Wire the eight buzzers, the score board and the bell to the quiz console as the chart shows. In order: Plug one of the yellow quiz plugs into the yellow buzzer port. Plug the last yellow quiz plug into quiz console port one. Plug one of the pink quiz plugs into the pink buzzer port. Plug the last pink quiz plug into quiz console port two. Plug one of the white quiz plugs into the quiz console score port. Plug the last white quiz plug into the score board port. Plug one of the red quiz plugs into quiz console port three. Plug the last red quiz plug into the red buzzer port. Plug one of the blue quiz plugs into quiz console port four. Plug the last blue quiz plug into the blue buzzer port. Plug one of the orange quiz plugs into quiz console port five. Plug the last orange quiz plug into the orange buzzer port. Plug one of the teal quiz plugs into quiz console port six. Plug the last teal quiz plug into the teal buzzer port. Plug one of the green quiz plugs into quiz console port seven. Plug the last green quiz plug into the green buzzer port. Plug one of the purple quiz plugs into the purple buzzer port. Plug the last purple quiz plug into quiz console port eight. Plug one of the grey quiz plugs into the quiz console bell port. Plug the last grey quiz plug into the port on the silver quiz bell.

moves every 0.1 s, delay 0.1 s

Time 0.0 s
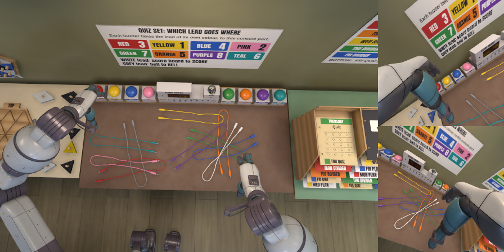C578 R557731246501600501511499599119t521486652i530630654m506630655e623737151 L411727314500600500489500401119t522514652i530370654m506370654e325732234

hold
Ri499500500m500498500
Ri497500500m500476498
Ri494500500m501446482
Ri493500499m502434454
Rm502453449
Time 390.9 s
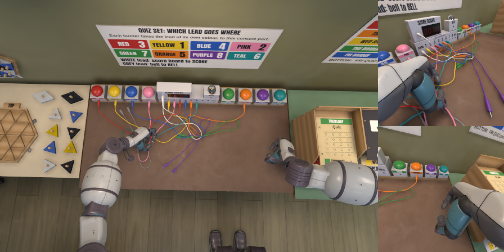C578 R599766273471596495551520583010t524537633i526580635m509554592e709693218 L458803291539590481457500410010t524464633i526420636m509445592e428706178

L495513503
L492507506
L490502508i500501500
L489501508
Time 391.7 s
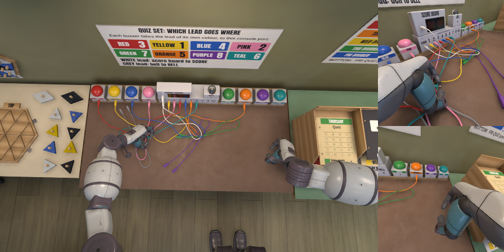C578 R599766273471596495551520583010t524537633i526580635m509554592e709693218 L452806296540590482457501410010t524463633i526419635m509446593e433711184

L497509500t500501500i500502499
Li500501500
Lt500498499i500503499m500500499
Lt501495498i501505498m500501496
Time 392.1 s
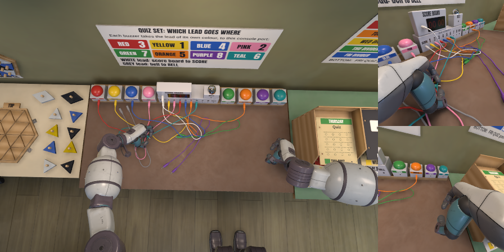C578 R599766273471595495551520583010t524537633i526580635m509554592e709693218 L452807296540590482457501410010t524463633i526419635m509446593e434712185

Lt501493498i501507498
L498503497t500493498i501507498m500500496
L502496495m500500496
L505488495i500505499m500500496
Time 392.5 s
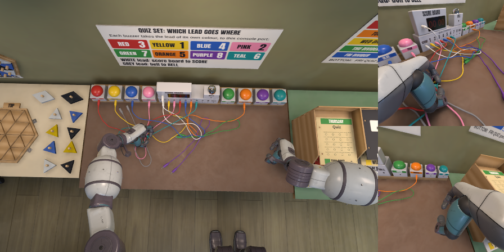C578 R599766273471595495551520583010t524537633i526580635m509554592e709694218 L453807296539590482457500410002t525457631i527423633m509446587e433711183

L506479496t500499500i500503500m500500496
L502473497t499507503i498494503m500500507
L496472497500498500500i499494503m500499508
L492480498500497500500m500499507
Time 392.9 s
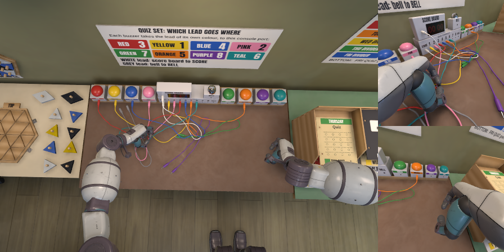C578 R599766273471596495551520583010t524537633i526580635m509554592e709693218 L453798294539590482457500409004t524460632i526423635m509446589e429706179

L495490499i500499500
Lt500501500
hold
R501500500
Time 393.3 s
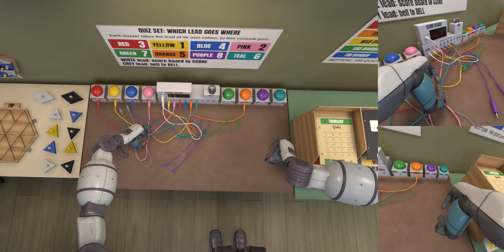C578 R599766273471596495551520583010t524537633i526580635m509554592e709693218 L452795294540590483460500408010t524463633i526420635m509445593e428704177

R506495496 L501500500500497500500
R513488491 L503499500500493500500
R522478484501499499500 L504498499500489500500
R530471478501498499500 L506498499500487500500
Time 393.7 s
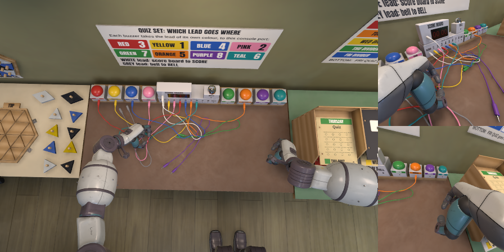C578 R604761270471596496551519584010t524537633i526580635m509554592e714691214 L453794294541590486468500405010t524464633i526420635m509445593e426703175

R535468475501498499500e534480470 L506498499500485500500
R537467475e534479467 L508498500501484500500
R538466476500498499500e533480464 L506499500501484500500
R538467477500498498500e533483462 L506500500500484500500
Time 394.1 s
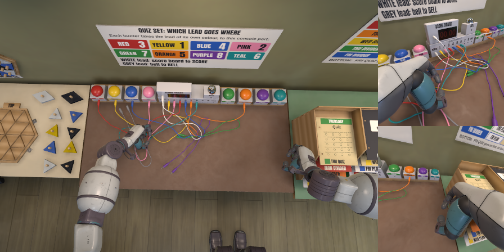C578 R616750262472596497550517585010t524537633i526580635m509554592e728684201 L455794295543590494486500401010t524464633i526420635m509445593e423699169

R540467480501498498500e533484458 L506499500500484500500
R543468484501498498500e530486456 L507498501500485500500
R545470491e530490454 L506499500500485500500
R545474498500498499500e525492456 L506499500500485500500
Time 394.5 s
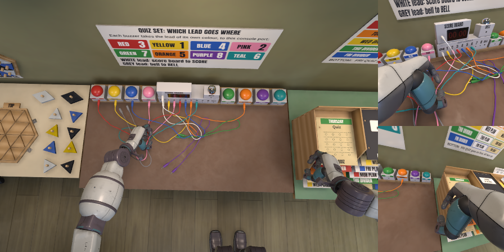C578 R635735254475597499548514587010t524537633i526580635m509554592e741678183 L458793295543590504510500401010t524464633i526420635m509445593e421694166

R543478505500498499500 L506499500500486501500
R541482510501498498500 L506499501500487500500
R539486514 L506501501500488500500e499499498
R541487520501498499500 L506500501500487500500e498507494
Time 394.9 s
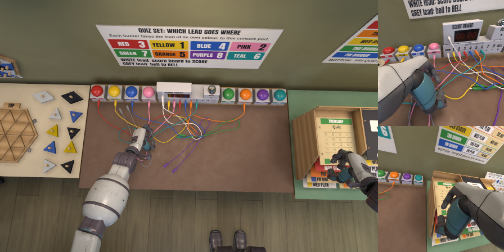C578 R650728257477597499546512588010t524537633i526580635m509554592e748677169 L460793295542590511526500404010t524464633i526420635m509445593e421690166

R544488524502498499500 L506498501500485500500e498511492
R546488526502498499500 L506497501500484500500
R543489525502499499500 L506497501501484501500
R534492520501499499500 L505499501501487501500
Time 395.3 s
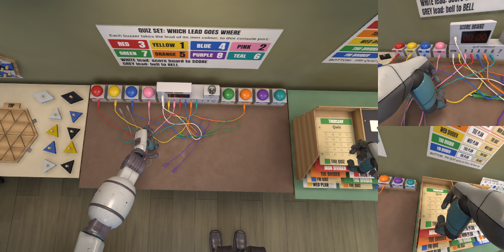C578 R670722268478598500543510590010t524537633i526580635m509554592e751677161 L463792296539590520547500412010t524464633i526420635m509445593e420694163

R524495515501499499500 L504500501501491500500
R512497508 L502500501500495500500
R503499502501500499500
hold
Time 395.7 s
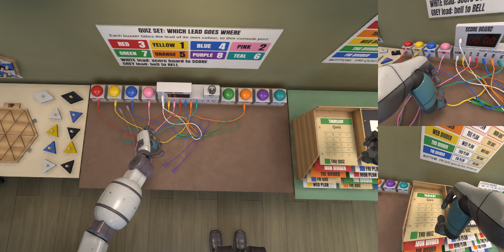C578 R676721272479598501542509590010t524537633i526580635m509554592e752677160 L464792296536590524555500417010t524464633i526420635m509445593e420695163

hold
hold
hold
hold
hold
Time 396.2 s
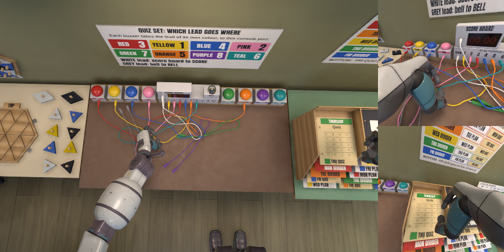C578 R676721272479598501543508590010t524537633i526580635m509554592e752677160 L464792296536590524555500416010t524464633i526420635m509445593e420695163

L501500500
hold
hold
hold
L505506506
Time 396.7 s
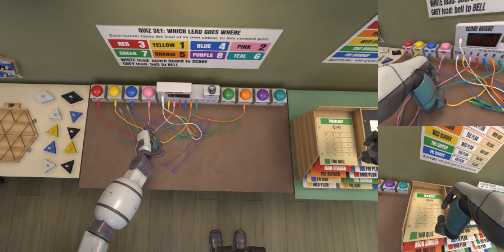C578 R676721272479598501543508590010t524537633i526580635m509554592e752677160 L464792296536590524555500416010t524464633i526420635m509445593e420695163

L511512513
L514518516
L513520515
L508521510
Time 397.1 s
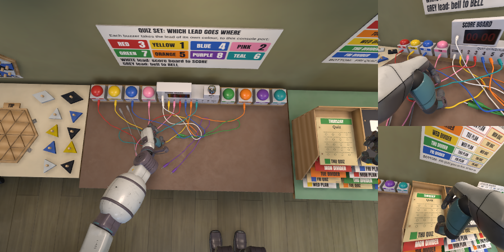C578 R676721272479598501543508590010t524537633i526580635m509554592e752677160 L469799303537590524555500416010t524464633i526420635m509445593e424699170

L504520504
R500500499 L500519500
L500517499
L500511500
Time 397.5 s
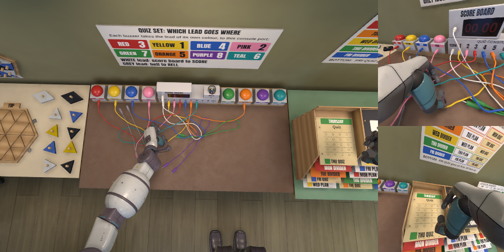C578 R676721272479598501543508590010t524537633i526580635m509554592e752677160 L470806303536590524555500416010t524464633i526420635m509445593e426703173

hold
L500500500
hold
hold
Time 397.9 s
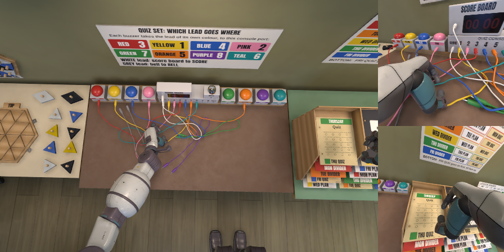C578 R676721272479598501543508590010t524537633i526580635m509554592e752677160 L470807303536590524555500416010t524464633i526420635m509445593e426704173

L500500500500500499500
Lt500496500i500503500
Lt500495500i500505500
Lt500495500
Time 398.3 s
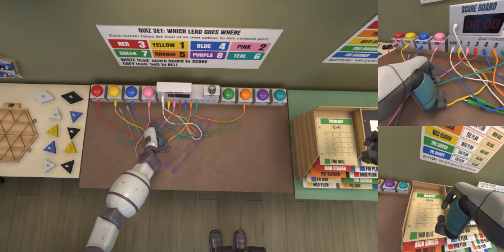C578 R676721272479598501543508590010t524537633i526580635m509554592e752677160 L470807303537590524555500416005t524460633i526424635m509445593e426704173

Li500505500
Lt500498500i500505500
Lt500498500i501505500
Lt500497500i501505500
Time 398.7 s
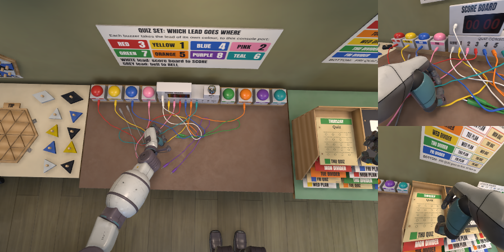C578 R676721272479598501543508590010t524537633i526580635m509554592e752677160 L470807303537590524555500416000t524457634i527430635m509445593e426704173

Lt500496500i501505500
Lt500496500i500505500
Lt500496500i500505500
Lt500495499i501505499
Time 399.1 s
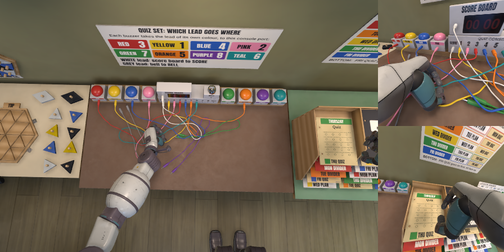C578 R676721272479598501543508590010t524537633i526580635m509554592e752677160 L470807303537590524555500416000t524454634i528434636m509445593e426704173

Lt500494499i501505498
Lt501497498i501503498
Lt501494496i501506496m500500497
Lt501491494i502510494m500501496
Lt501490495
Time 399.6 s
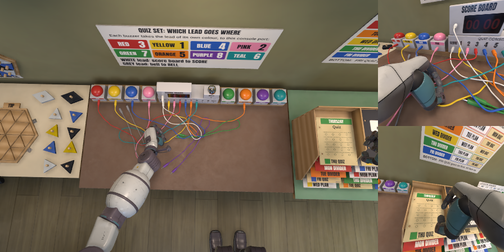C578 R676721272479598501543508590010t524537633i526580635m509554592e752677160 L470807303537590524555500416000t525452633i529437635m509446590e426704173

L500497499m500500496e499495501
Re500498500 L501490498m500500496
L502484497m500500496
L503482497m500500496
